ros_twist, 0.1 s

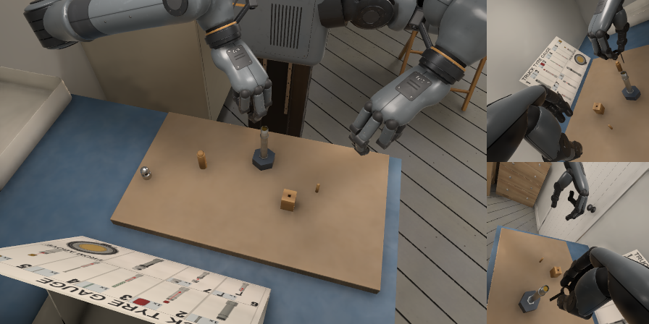R 366 35 208, 1 1 -100, 64 76 1, 13, tips 17 30 124, 25 60 125, 6 61 125, -13 41 60. L 407 265 236, 3 -3 -100, -74 68 -5, 44, tips 17 -16 124, 26 -77 125, 6 -77 125, -13 -40 67. Camera 851 171 726, -55 -18 -81, -27 96 -3

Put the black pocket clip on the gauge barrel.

right_twist: {linear: {x: -0.022, y: 0.069, z: -0.005}, angular: {x: 0.00, y: 0.00, z: 0.00}}
right_gripper: {position: 0.001}
right_thumb: {thumb_x: 0.000, thumb_y: 0.000, thumb_z: 0.000}
right_index: {index_x: 0.000, index_y: 0.000, index_z: 0.000}
right_middle: {middle_x: 0.000, middle_y: 0.000, middle_z: 0.000}
right_ring: {ring_x: 0.000, ring_y: 0.000, ring_z: 0.000}
left_twist: {linear: {x: 0.000, y: 0.000, z: 0.000}, angular: {x: 0.00, y: 0.00, z: 0.00}}
left_gripper: {position: 0.045}
left_thumb: {thumb_x: 0.000, thumb_y: 0.000, thumb_z: 0.000}
left_index: {index_x: 0.000, index_y: 0.000, index_z: 0.000}
left_middle: {middle_x: 0.000, middle_y: 0.000, middle_z: 0.000}
left_ring: {ring_x: 0.000, ring_y: 0.000, ring_z: 0.000}
